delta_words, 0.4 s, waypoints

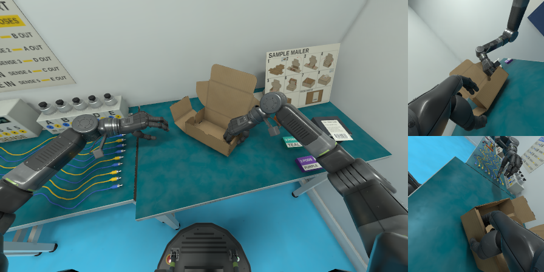R 139 518 369, 8 100 0, -100 8 0, 15, tips 17 39 121, 23 69 125, 6 68 125, -10 40 67, -21 39 60. L -173 449 364, 58 78 24, -76 63 -19, 59, tips 15 -10 124, 24 -83 126, 6 -83 125, -10 -40 66, -22 -39 59. Base. Head 0 47. Camera 570, 0 79 61, 100 0 0

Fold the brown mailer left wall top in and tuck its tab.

R right 7 up 13 away 2 cw 2 tipleft 1 open 7t496492502i500499500m500500500r500500500l500500499 L left 65 up 2 tipnear 5 ccw 1 tipleft 18 open 2t500501500i500500500m500500500r500500500l500500500 B500500500
